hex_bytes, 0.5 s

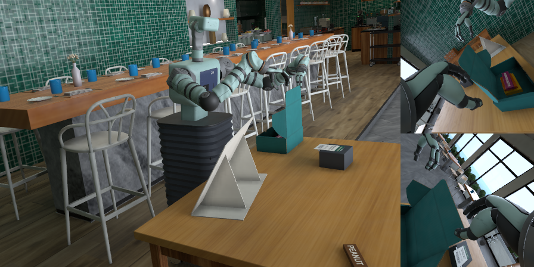R 366 311 1885, 31 95 -2, 94 -31 12, 35, tips 13 15 104, 18 63 105, 3 63 105. L 499 374 2115, -18 93 -32, 16 34 93, 51, tips 13 -7 104, 18 -70 105, 4 -70 105. Base. Camera 642, -3 26 96, 100 10 0

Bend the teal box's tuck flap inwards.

9409D880D99D81FC538FD80080080080080080080080080069A76182F724AE65895F3800800800800800800800800800800800800
